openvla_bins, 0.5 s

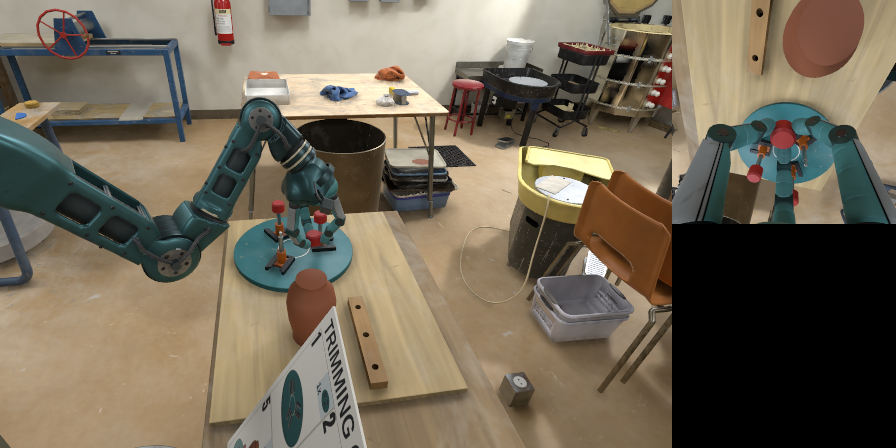R -44 24 771, 3 82 57, -99 -6 14, 24, tips 0 -20 152, 17 10 151, -18 10 151. Base. Camera 608, 3 -83 -56

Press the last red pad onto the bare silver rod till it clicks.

73 100 171 125 106 110 16 128 127 128 130 129 129 125 129 129 128 128 128
